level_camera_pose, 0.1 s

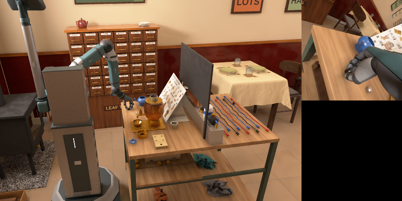R -200 956 1854, 7 99 -8, 75 0 67, 12, tips 15 33 124, 21 61 125, 4 60 124. Base. Camera 974, 0 43 90, 100 1 0
R450739714507599492575500567012t500500500i500500500m500500500 B500500500

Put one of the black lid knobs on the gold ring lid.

R450737714507599492575500567000t501505499i499495499m500499500
